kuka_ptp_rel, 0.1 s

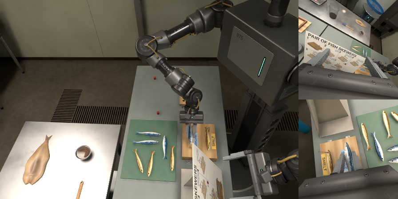R joints 82 11 -120 120 -39 -43 -55, 393 12 106, 27 43 -86, 84 -54 0, 22. L joints 82 82 -60 130 -58 3 -56, 488 349 416, 60 -47 -64, -42 -87 25, 110. Torso joints 883. Base. Camera 788 520 1164, -24 -59 -77, -88 46 -8

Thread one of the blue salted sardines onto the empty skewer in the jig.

R: PTP_REL {A1 -1.05, A2 0.04, A3 -0.99, A4 -1.24, A5 2.09, A6 -0.19, A7 -2.11}
R: GRIP(17.9)
L: PTP_REL {A1 0.13, A2 -0.07, A3 0.07, A4 0.01, A5 -0.17, A6 0.06, A7 0.12}
